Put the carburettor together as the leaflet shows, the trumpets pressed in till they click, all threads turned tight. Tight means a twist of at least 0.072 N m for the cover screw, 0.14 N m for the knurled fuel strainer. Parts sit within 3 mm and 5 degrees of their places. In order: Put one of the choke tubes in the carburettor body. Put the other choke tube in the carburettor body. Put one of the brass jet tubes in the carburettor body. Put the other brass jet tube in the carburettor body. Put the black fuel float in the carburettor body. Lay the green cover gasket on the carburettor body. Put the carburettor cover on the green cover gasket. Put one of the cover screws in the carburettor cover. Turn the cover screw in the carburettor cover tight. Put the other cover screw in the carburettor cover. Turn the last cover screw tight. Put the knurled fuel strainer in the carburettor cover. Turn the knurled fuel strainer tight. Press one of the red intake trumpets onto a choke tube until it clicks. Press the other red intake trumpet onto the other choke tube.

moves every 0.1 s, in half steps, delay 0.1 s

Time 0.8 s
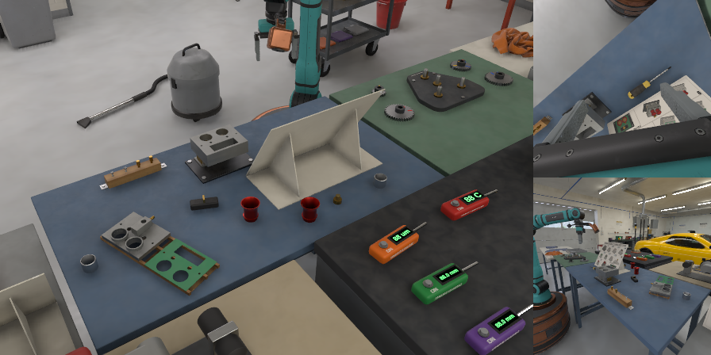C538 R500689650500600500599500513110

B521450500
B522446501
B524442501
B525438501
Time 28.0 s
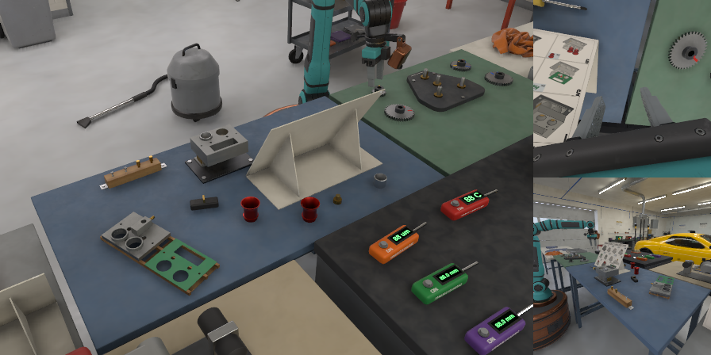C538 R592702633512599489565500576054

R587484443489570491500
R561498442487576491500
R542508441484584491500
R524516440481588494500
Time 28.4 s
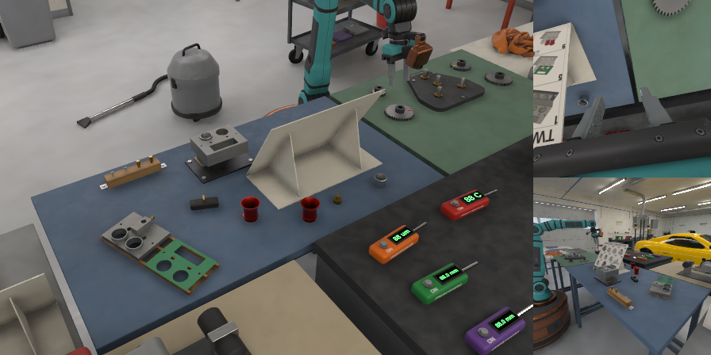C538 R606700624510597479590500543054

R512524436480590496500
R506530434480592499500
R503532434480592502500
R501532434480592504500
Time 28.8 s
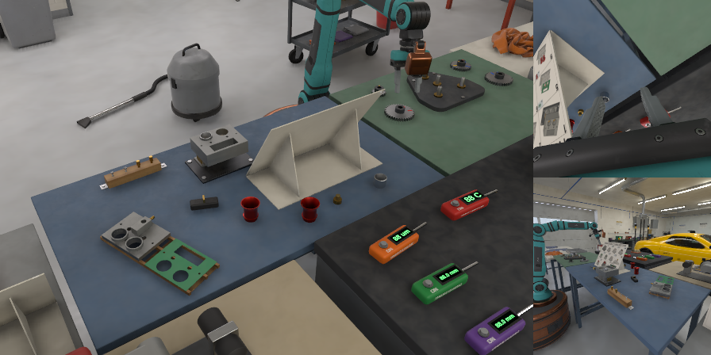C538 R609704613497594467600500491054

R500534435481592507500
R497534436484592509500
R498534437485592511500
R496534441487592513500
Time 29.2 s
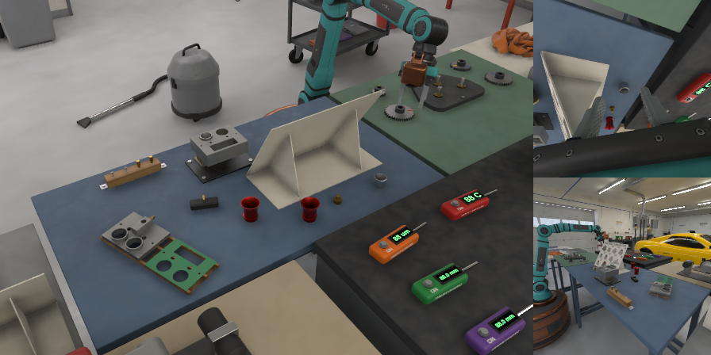C538 R609710602475590465581500441054

R492534444487592516500
R486536450490590518500
R481538453493584517500
R469550446496560512500
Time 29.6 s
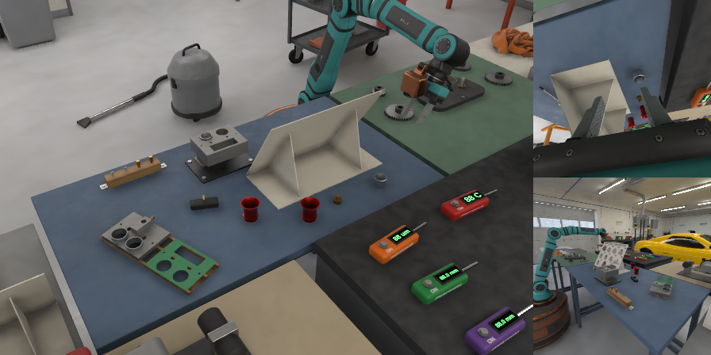C538 R608716592452585479540500408054

R456562439
R439572434
R426578435
R419582436
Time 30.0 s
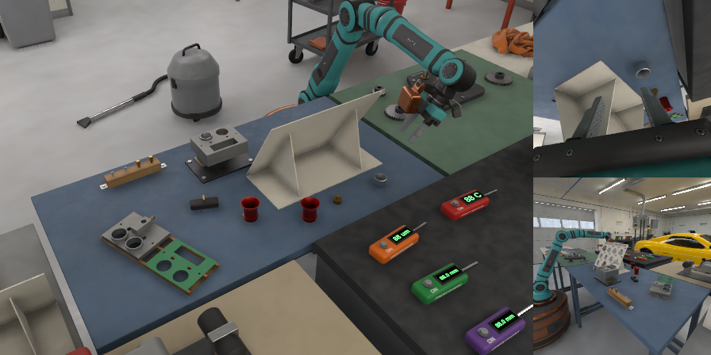C538 R601727582446583489520500402054

R419582438
R425574446
R436564454
R459542471
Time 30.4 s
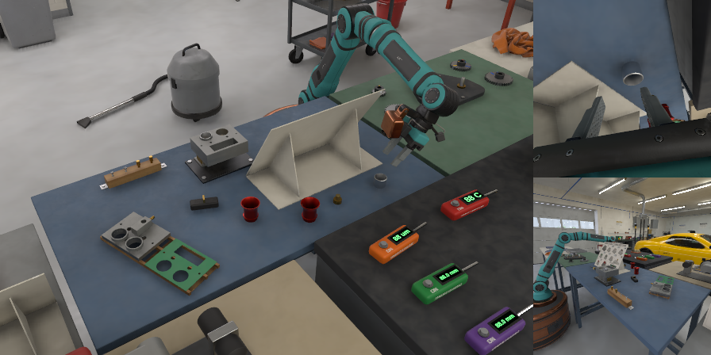C538 R588741571446583489520500402054

R479520485
hold
hold
hold
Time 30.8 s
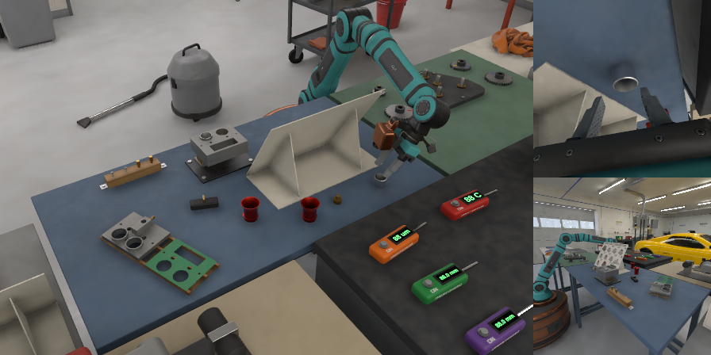C538 R584745568445583489521500402054

hold
hold
R498496502
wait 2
R495512493500502500500
R495526487
R495536487
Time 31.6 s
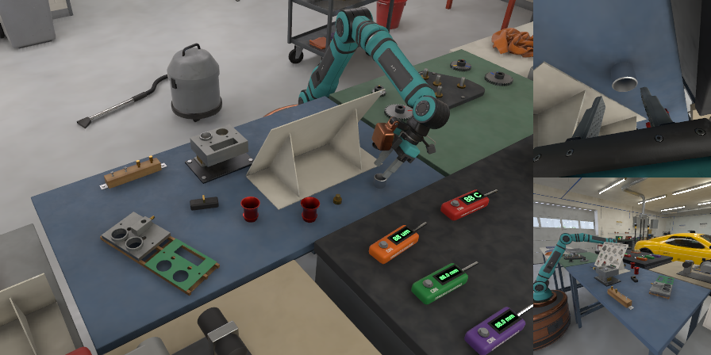C538 R584747567445583489520500402054

R496538491
R496534497
R498532502
R500522502
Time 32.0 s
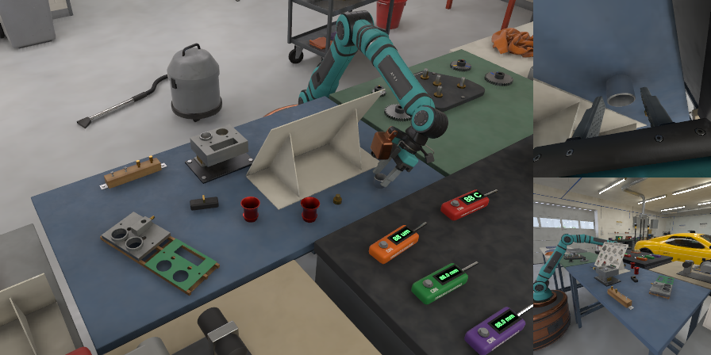C538 R583754566445583489520500402054

R500512502
hold
hold
R498496502498500500460
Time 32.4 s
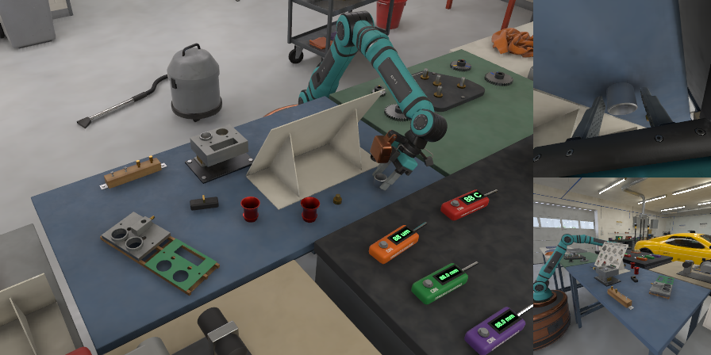C538 R583755566445583489520500402054

R498496502498500500460
R498496502500500500460
R500498502500500500490
R500498502500500500490
R500496502500500500490
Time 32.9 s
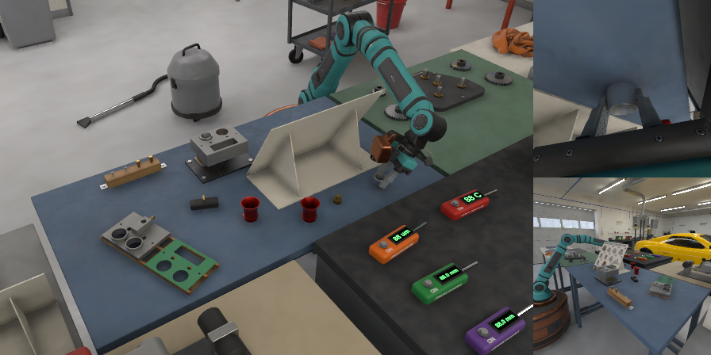C538 R583755566445583489520500402039

hold
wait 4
R514472513
R527446526
R547418542
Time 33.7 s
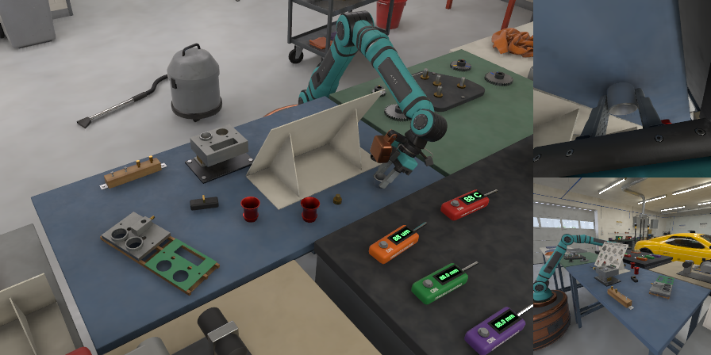C538 R584754567445583489520500402039

R559406553
R568404559
R569400561
R569400563500500500500
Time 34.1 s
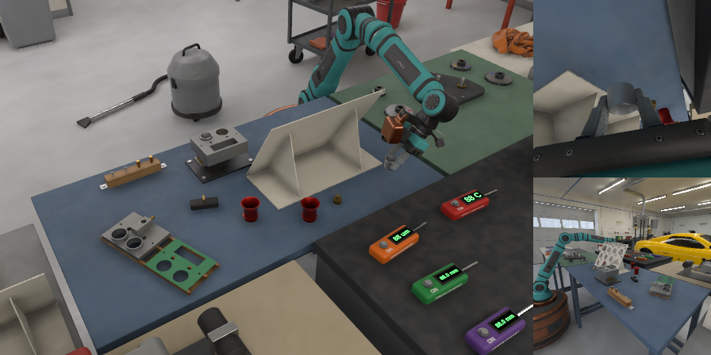C538 R594738575445583489520500402039

R564404566
R553414582
R535428597
R513448615
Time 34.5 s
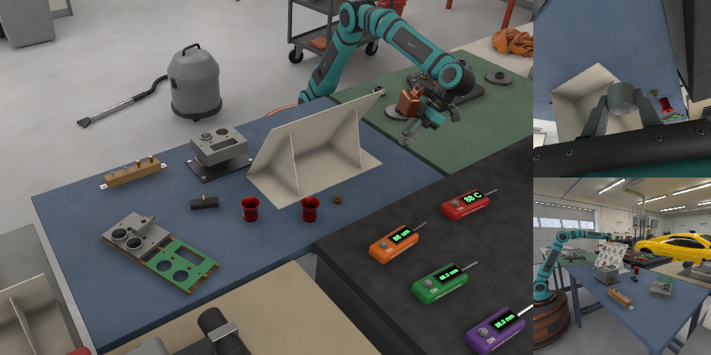C538 R605723587445583488520500402039

R491468625
R472486629
R454494625
R437496618
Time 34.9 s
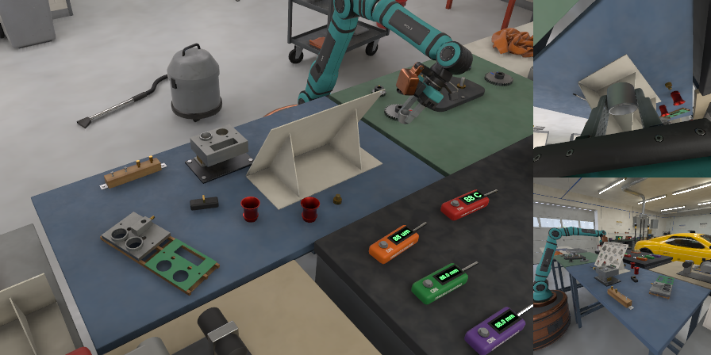C538 R604718607445583488520499402039

R423496609
R408498598
R398500589
R389506575
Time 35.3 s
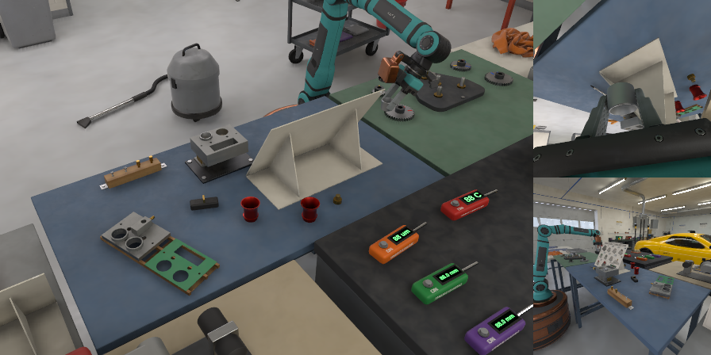C538 R591718625445583488520500402039

R383514562
R377524540
R374532525
R373538511
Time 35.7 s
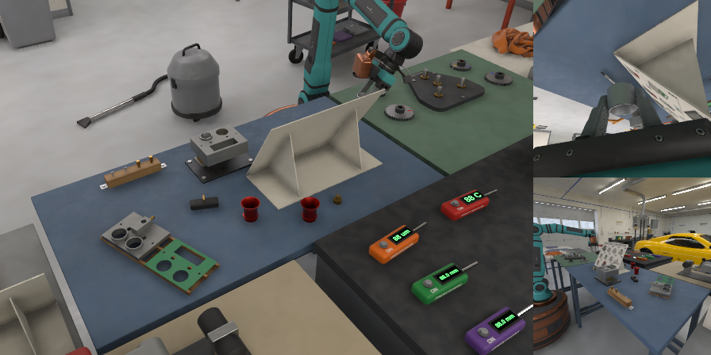C538 R571722635445583489520500402039

R374540505
R373542501
R373544501
R373542501
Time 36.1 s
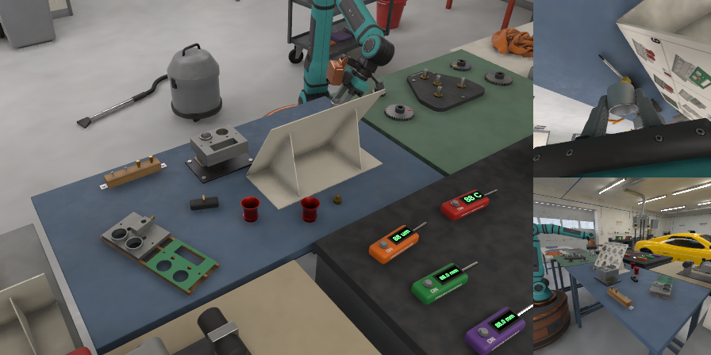C538 R550729635446583489520500402039

R374542499
R374542499
R374542499
R374544499
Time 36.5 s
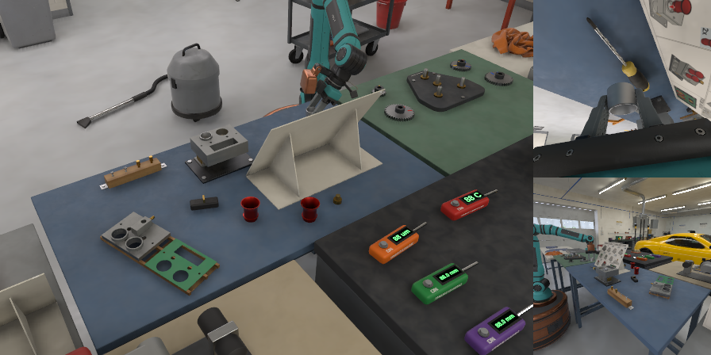C538 R528737635446583489520500402039

R374542499
R374542499
R376542499
R376544499
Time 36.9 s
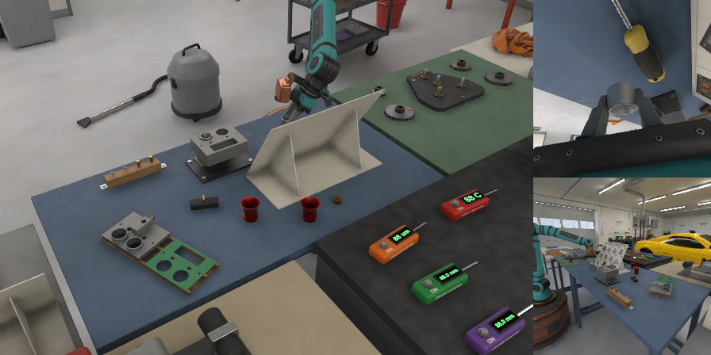C538 R507744635446583489520500402039

R380542498
R402540499
R431536500
R463524501
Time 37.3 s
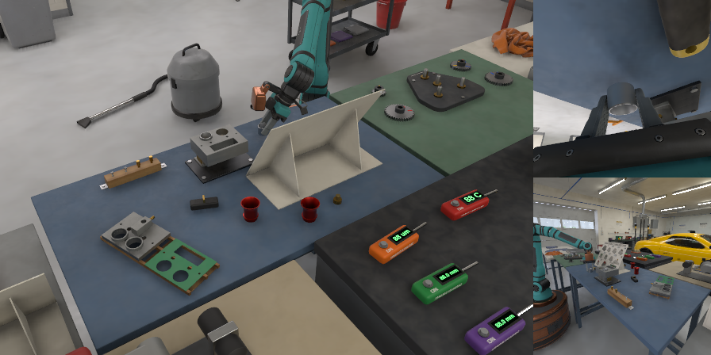C538 R488752635446583489520500402039

hold
hold
hold
hold
hold
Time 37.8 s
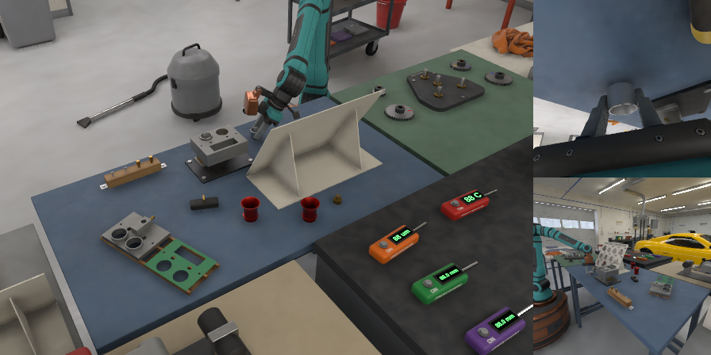C538 R485755635445583489520500402039

hold
R504498501
hold
hold
R502496502
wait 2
R502498502
R502502502
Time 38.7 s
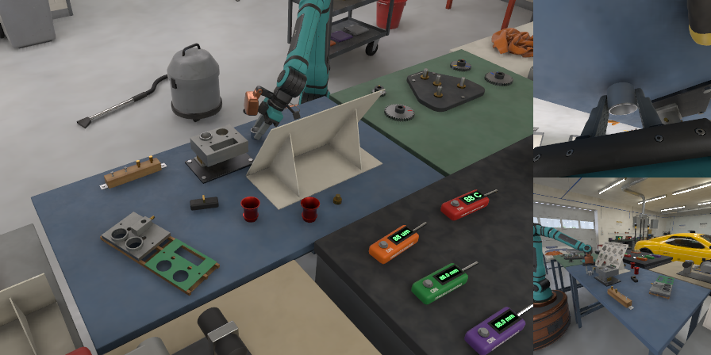C538 R485755635445583489520500402039

R502504502
hold
hold
hold
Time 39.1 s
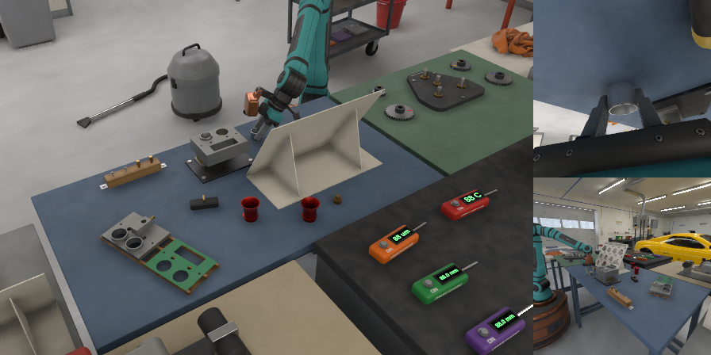C538 R485755635445583489520500402039

R502498502500500500517
hold
R502496502
hold
hold
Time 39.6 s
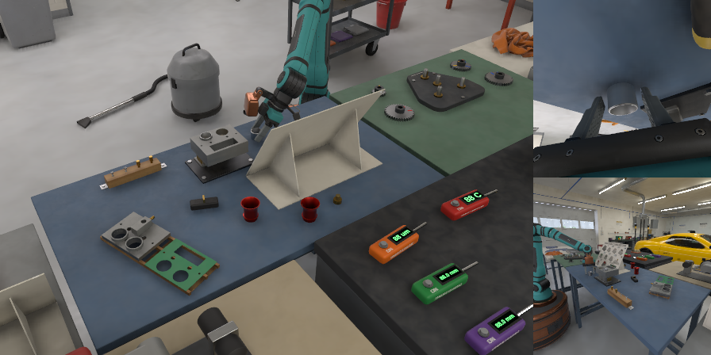C538 R485755635445583489520500402056

hold
R500466502
R502434500500500498500
R513404498504500482500
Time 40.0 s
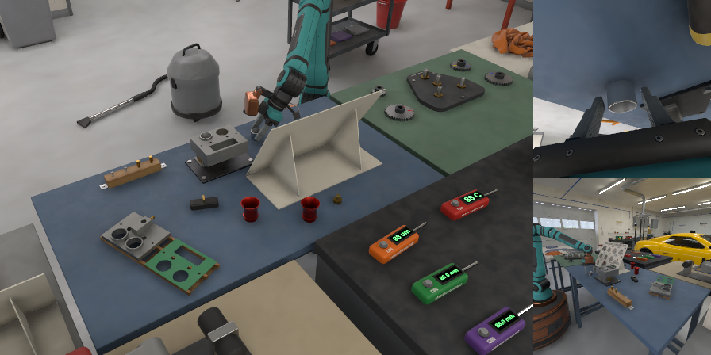C538 R485751635445583489520500402056

R524392495508500461500
R537384489512500441500
R544380484514498431500
R544390484514498429500
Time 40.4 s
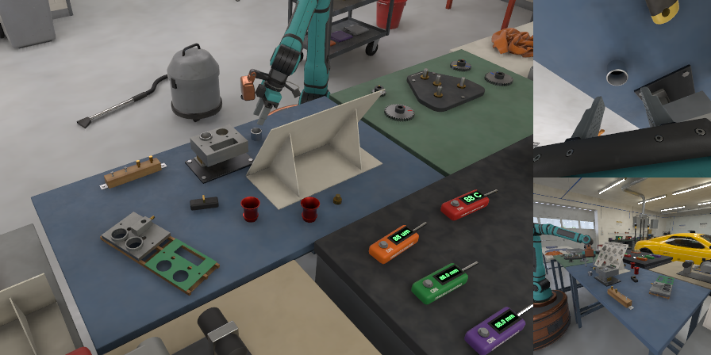C538 R490733633470595494520500402056

R535406487511498435500
R522440492507500455500
R511468496
hold
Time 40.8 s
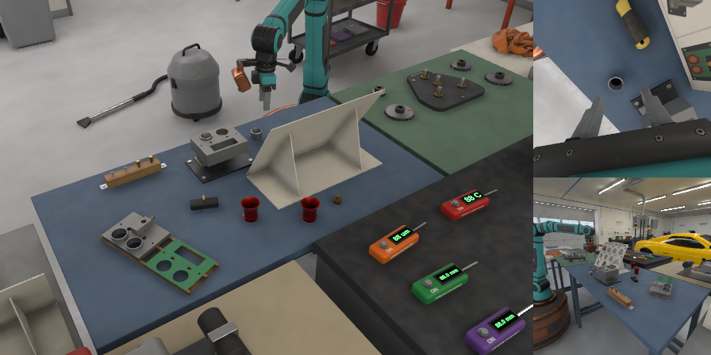C538 R494721631499600499520499402056

R504496503
hold
hold
hold
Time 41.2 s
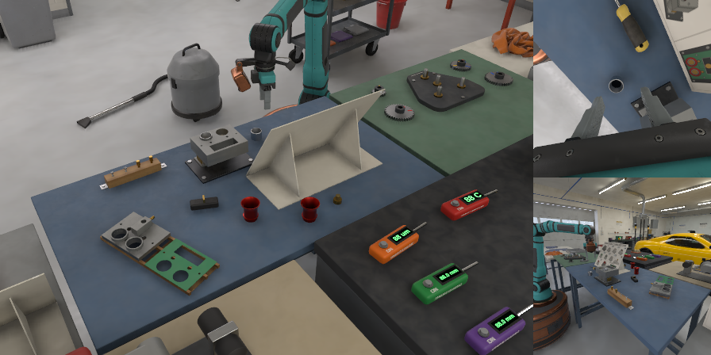C538 R495721631500600499520499402056

hold
B501497500
B503490500
B506483500
B509476500
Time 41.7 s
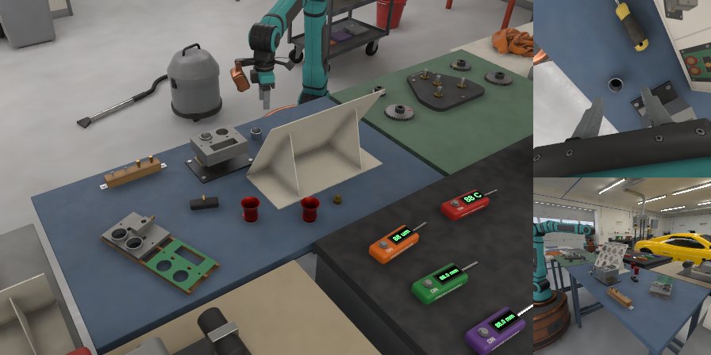C538 R492721630499600499520499402056

B512469500
B514463501
B516457501
B518452500
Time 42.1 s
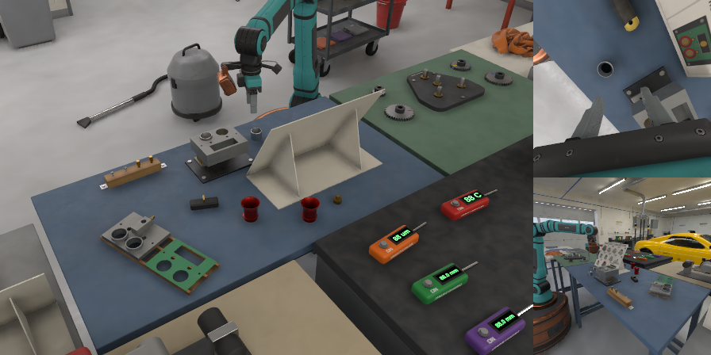C538 R479721623499600499520499402056

B519447500
B521442500
B522438500
B524436500
